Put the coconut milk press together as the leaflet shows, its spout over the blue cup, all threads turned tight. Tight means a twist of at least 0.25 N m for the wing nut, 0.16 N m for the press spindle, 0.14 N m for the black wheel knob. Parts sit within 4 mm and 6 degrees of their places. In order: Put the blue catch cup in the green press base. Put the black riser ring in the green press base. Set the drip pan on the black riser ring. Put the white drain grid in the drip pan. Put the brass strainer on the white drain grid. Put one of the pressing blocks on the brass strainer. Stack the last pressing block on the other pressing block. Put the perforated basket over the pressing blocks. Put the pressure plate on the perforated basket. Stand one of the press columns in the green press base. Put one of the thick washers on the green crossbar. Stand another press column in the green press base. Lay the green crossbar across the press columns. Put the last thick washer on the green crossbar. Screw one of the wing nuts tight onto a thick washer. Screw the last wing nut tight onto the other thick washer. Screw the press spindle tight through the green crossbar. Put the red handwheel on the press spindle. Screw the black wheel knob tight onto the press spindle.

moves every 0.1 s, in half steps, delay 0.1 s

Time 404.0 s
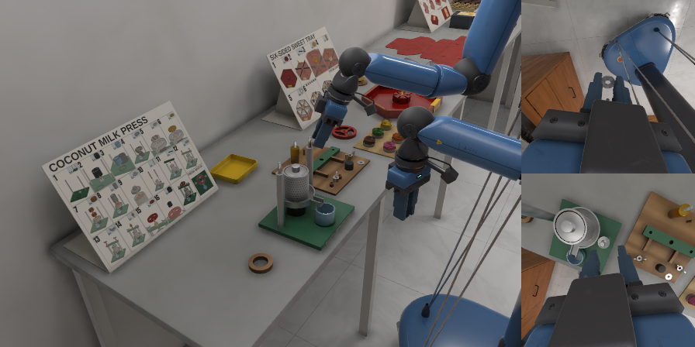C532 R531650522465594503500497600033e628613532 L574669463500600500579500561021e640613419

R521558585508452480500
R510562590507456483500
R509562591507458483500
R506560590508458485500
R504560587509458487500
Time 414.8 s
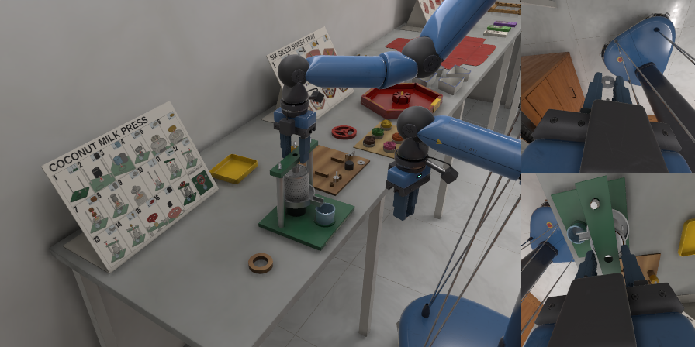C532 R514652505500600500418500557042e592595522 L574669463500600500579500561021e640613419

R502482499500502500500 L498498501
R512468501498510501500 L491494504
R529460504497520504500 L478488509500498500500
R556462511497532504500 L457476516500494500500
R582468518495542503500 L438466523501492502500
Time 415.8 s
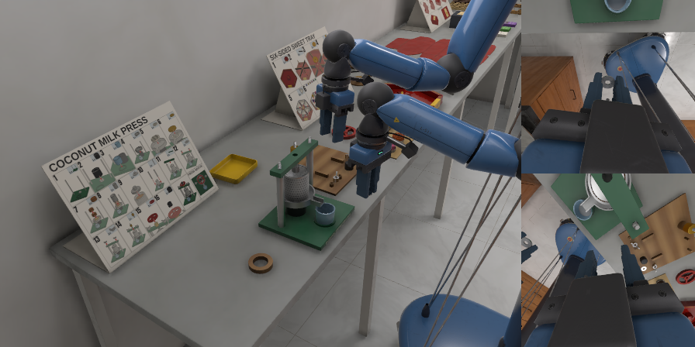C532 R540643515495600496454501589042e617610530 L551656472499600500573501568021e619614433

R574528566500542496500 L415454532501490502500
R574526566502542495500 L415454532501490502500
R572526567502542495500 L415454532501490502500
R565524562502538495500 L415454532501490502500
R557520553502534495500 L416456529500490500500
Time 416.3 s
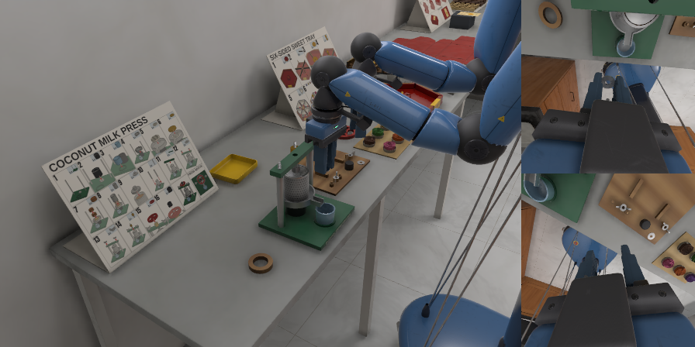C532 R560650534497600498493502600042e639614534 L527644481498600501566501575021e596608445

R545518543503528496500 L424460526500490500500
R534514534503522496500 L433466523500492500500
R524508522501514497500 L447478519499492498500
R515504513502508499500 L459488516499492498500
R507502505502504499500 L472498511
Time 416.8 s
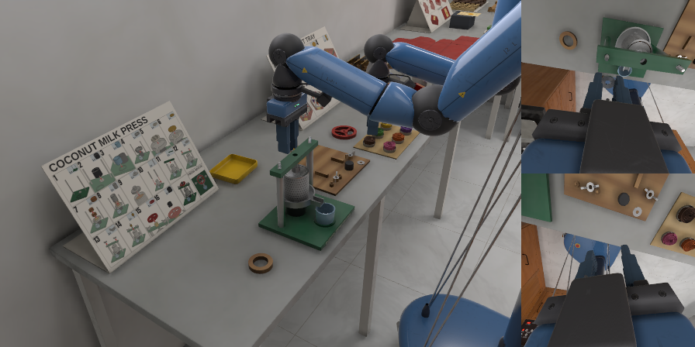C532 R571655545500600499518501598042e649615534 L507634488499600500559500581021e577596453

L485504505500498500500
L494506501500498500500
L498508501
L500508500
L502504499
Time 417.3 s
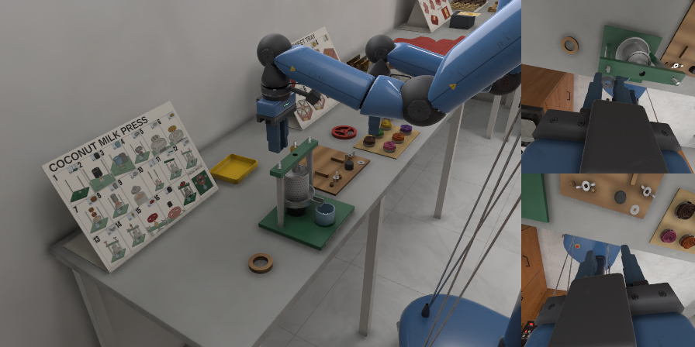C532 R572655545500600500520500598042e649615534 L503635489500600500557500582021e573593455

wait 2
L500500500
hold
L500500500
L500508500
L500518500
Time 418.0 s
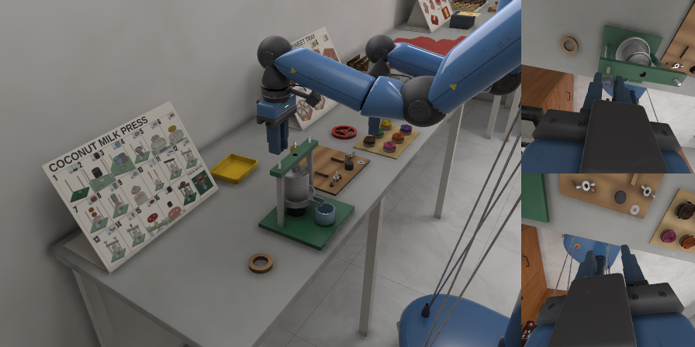C532 R572655545500600500519500598042e649615534 L503636489500600500557500582021e573593455

L500526500
L502530499
L500524500
L500516500
L500508500
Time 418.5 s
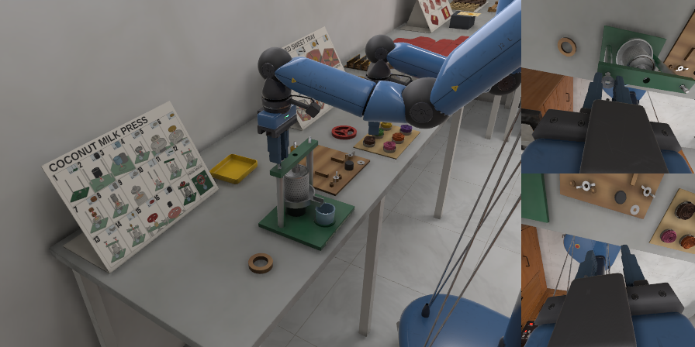C532 R572655545500600500519500598042e649615534 L503643489500600500557500582021e574594454

L502506499
L500504500
L500506500
L500506500
L500504500
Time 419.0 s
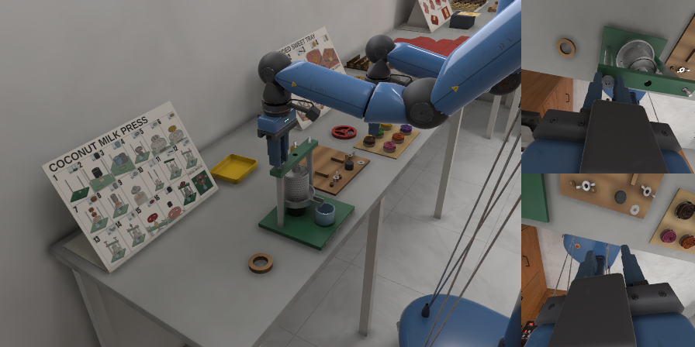C532 R572655545500600500519500598042e649615534 L503645489500600500557500582021e574594454

L500502500
hold
hold
L502506499
L502512499
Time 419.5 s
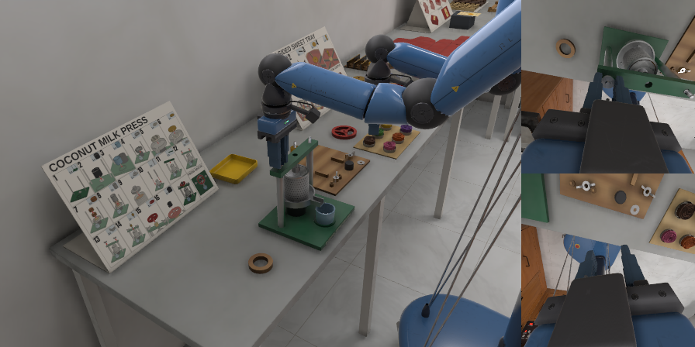C532 R572655545500600500519500598042e649615534 L503646489500600500557500582021e574594454

L500514500
L500512500
L500506500
hold
hold
L500502500500500500513
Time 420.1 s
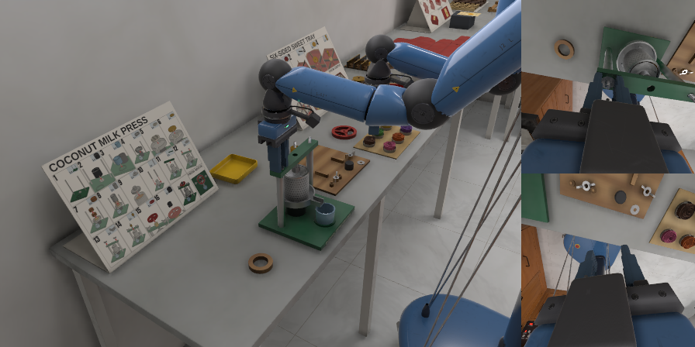C532 R572655545500600500519500598042e649615534 L503649489500600500557500582021e574595454

hold
hold
hold
L501500502
hold
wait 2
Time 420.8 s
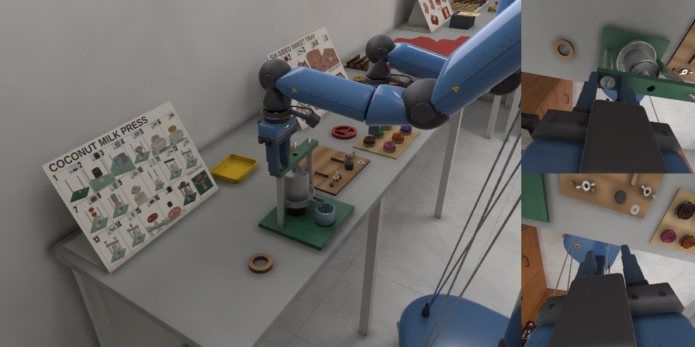C532 R572655545500600500519500598042e649615534 L503649489500600500557500582034e574595454

R500510509 L502492499
R498524519500498500494 L505484497
R498544532 L518478487
R495562545500496500500 L536478474
R494574552500494500500 L556488455
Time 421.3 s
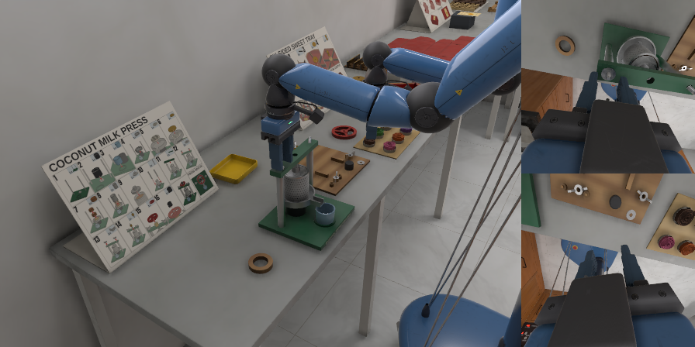C532 R572663551500600500518500598040e649615534 L506645487499600500557500582034e576596453

R493580554 L571500441
R495576549501496502500 L577510434
R496568542501494502500 L578518431
R496556533 L576522432
R495544522503498501500 L575522435
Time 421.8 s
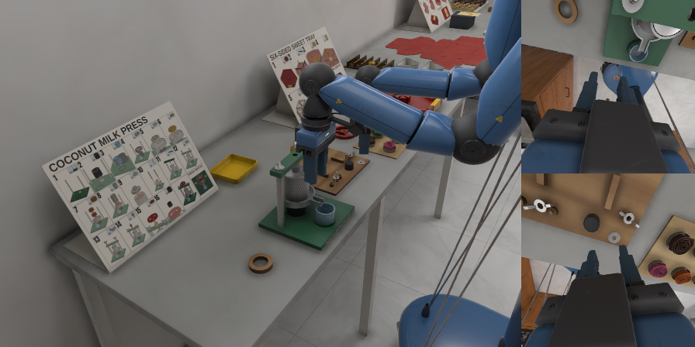C532 R570683564500600499513501599036e644615535 L525647471499600500557500582034e595608442

R499532512 L575522435
R501518506500498500500 L574522437
R501506502 L568520443
R500502500 L560518449
R500500500 L549514459
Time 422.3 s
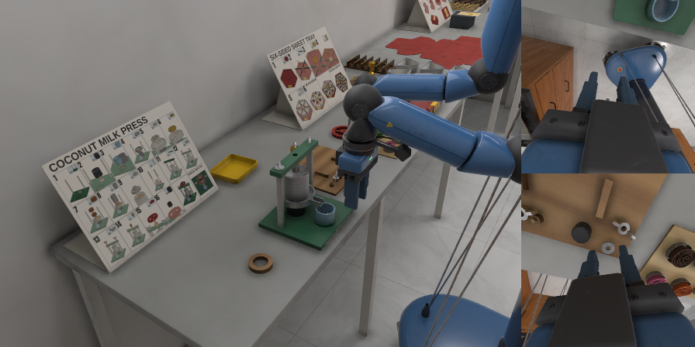C532 R570689566500600500512500599036e642615536 L545652454499600500557500582034e617614431

L536512469
L524508480
L514504487
L505502493
hold
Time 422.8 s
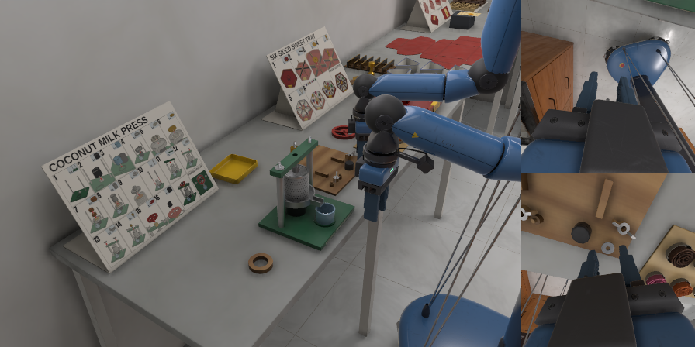C532 R570689566500600500512500599036e642615536 L553655447500600500557500582034e628615428

hold
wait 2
R500508500
R500516500
R500522500
R502524499
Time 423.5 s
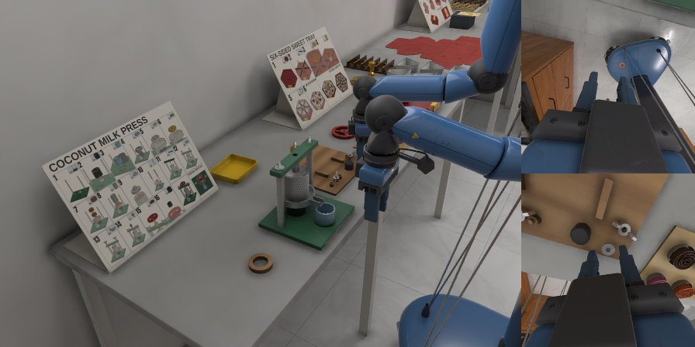C532 R570691566500600500512500599036e641615537 L553655447500600500557500582034e628615428

R502518499
R500512500
hold
hold
R502500499500500500475
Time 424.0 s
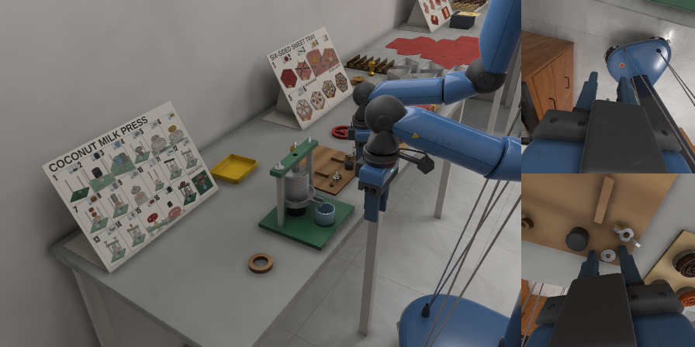C532 R570695566500600500512500599036e640614537 L553655447500600500557500582034e628615428

hold
R500500500
hold
hold
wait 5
R500492500
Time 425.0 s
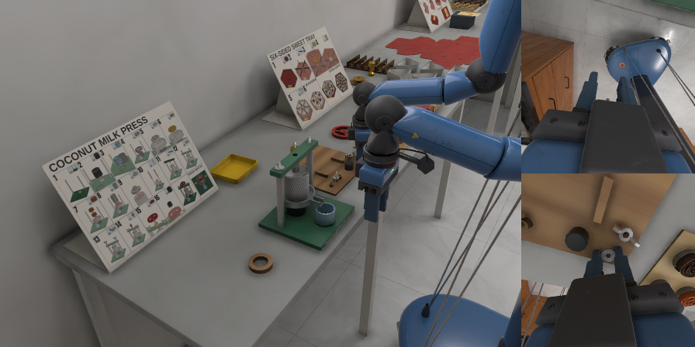C532 R570695566500600500512500599023e640615537 L553655447500600500557500582034e628615428

R500482500
R498466496
R495448489
R480432476
R466424463499502503500
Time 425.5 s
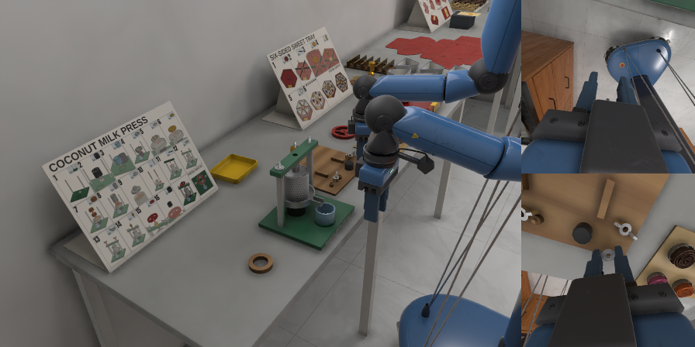C532 R569688565500600500512500599023e642615536 L553655447500600500557500582034e628615428

R455426453
R449430449498502501500
R445432447498502501500
R444434445499502503500
R444436445499502503500
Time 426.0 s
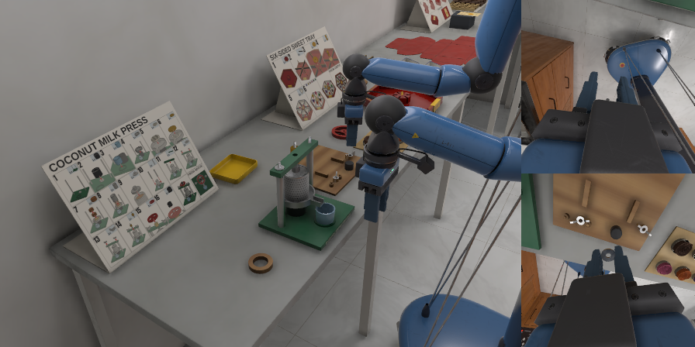C532 R557668553498600500514501599023e636614537 L553655447500600500557500582034e628615428

R444438445
R444438445499502503500
R444438443
R442442444498502501500
R442446444500504500500
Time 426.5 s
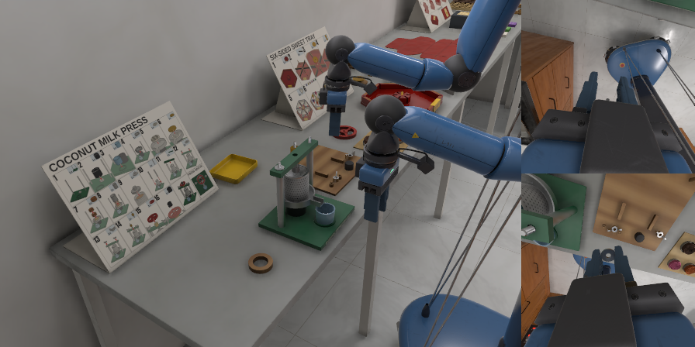C532 R541650537496600500516501599023e621611535 L553655447500600500557500582034e628615428

R446452448500504500500
R453462454499504498500
R459474462
R467486469501502497500
R479496479500502496500
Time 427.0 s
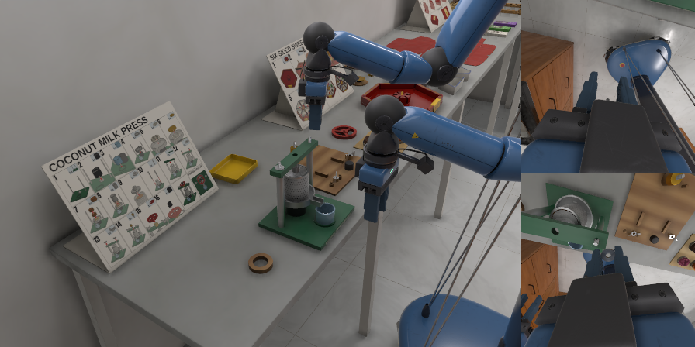C532 R527639523497600500519501598023e605604531 L553655447500600500557500582034e628615428

R489500487500502496500
R496506495
R499508498
R501508502
hold
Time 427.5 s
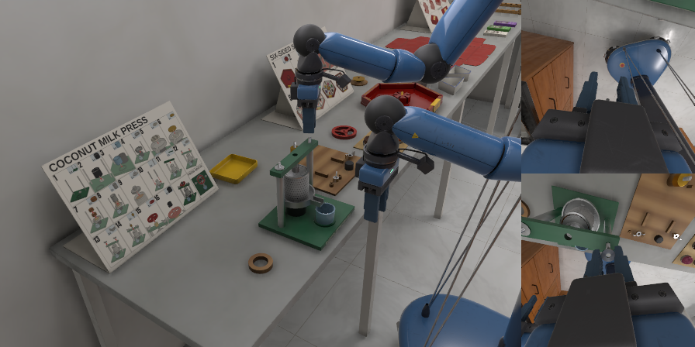C532 R524639520500600500520500598023e600602529 L553655447500600500557500582034e628615428

R500502500
hold
hold
hold
R503506501
R503514501
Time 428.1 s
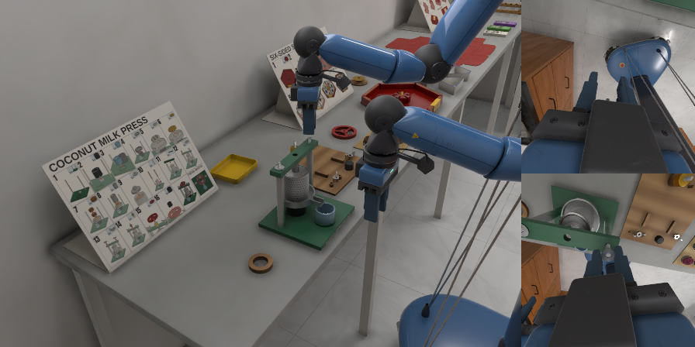C532 R524640520500600500520500598023e601602529 L553655447500600500557500582034e628615428

R503514501
R501512502
R500508500
R500506500
R500506500
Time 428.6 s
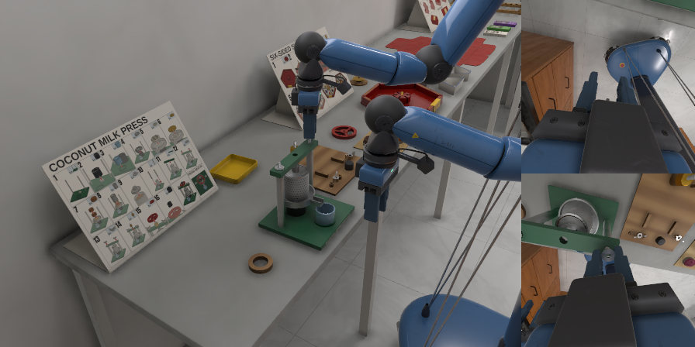C532 R524644520500600500520500598023e602603529 L553655447500600500557500582034e628615428

R502506499
R502506499
hold
R501504502
hold
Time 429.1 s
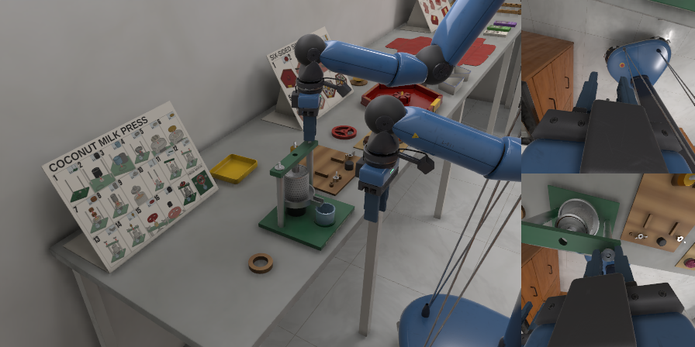C532 R524645520500600500520500598023e602603529 L553655447500600500557500582034e628615428

hold
L503498501
R501500502
R501506502
R501512502 L500500500
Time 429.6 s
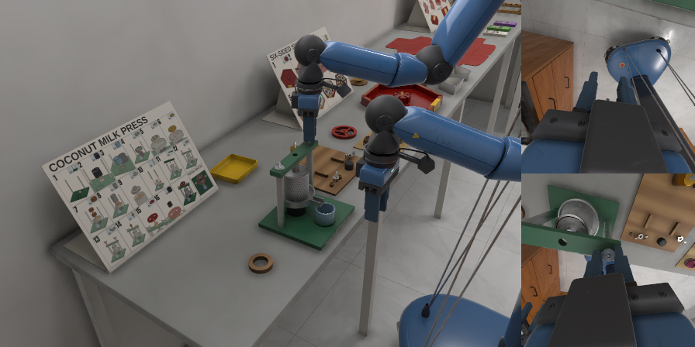C532 R524646520500600500520500598023e602603529 L553655447500600500557500582034e628615428

R503516501
R503514501
R501508502
hold
hold
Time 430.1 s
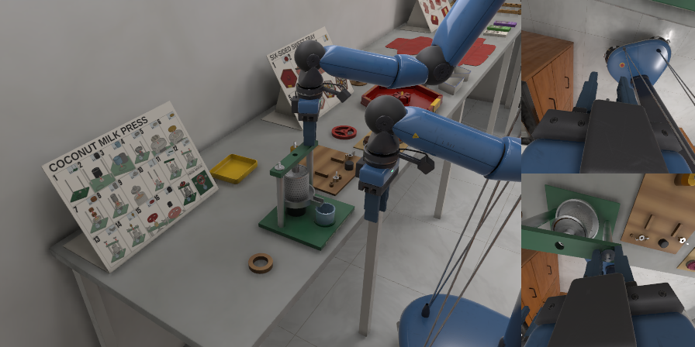C532 R524649520500600500520500598023e603603529 L553655447500600500557500582034e628615428

R501500502500500500512
hold
hold
hold
hold
hold
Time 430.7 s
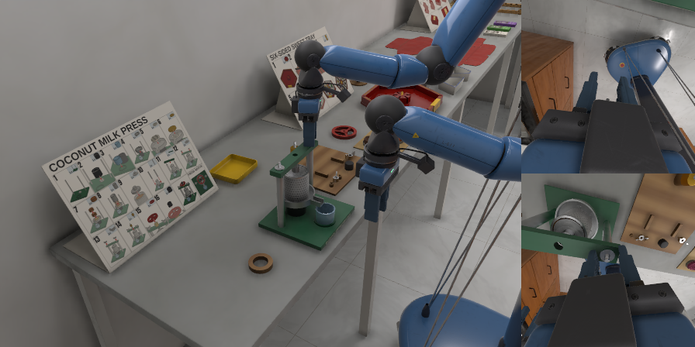C532 R524649520500600500520500598035e603603529 L553655447500600500557500582034e628615428

hold
hold
R499498498
hold
hold
